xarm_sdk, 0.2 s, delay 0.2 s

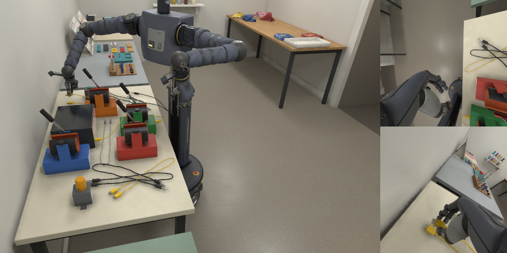R 373 -561 873, 8 -8 -99, -67 -74 0, 12, tips 14 28 124, 26 54 125, 4 56 124, -10 43 56, -22 42 51. L 426 389 1132, -21 -64 -74, 17 -77 62, 27, tips 15 -26 124, 24 -68 126, 6 -68 125, -10 -40 66, -22 -39 60. Base. Camera 1350 1098 1711, -71 -48 -52, -58 81 4
right.set_servo_cartesian([372.5, -560.9, 873.0, 179.9, -6.3, -42.1])
right.set_gripper_position(106)
right.move_thumb(14.2, 28.4, 124.0)
right.move_index(26.0, 54.3, 124.9)
right.move_middle(4.2, 56.4, 123.9)
right.move_ring(-10.4, 43.0, 56.1)
right.move_little(-22.0, 41.6, 51.0)
left.set_servo_cartesian([425.9, 388.7, 1132.5, 140.3, 15.5, -0.3])
left.set_gripper_position(241)
left.move_thumb(14.8, -25.7, 124.4)
left.move_index(23.5, -67.7, 125.6)
left.move_middle(6.1, -68.1, 125.1)
left.move_ring(-9.8, -40.4, 65.8)
left.move_little(-21.6, -39.4, 59.8)
base.move(0.0, 0.0, 0.0)

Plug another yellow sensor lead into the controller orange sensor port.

right.set_servo_cartesian([337.4, -582.2, 872.7, 179.7, -5.8, -45.7])
right.set_gripper_position(0)
right.move_thumb(17.9, 52.4, 115.7)
right.move_index(21.1, 42.7, 121.6)
right.move_middle(5.3, 46.1, 120.0)
right.move_ring(-10.7, 42.5, 55.8)
right.move_little(-21.3, 40.8, 51.8)
left.set_servo_cartesian([429.9, 384.1, 1132.3, 140.3, 15.5, -0.8])
left.set_gripper_position(243)
left.move_thumb(14.8, -25.5, 124.5)
left.move_index(23.4, -68.5, 125.9)
left.move_middle(6.0, -68.7, 125.7)
left.move_ring(-9.7, -40.5, 65.7)
left.move_little(-21.4, -39.4, 60.2)
base.move(0.0, 0.0, 2.9)
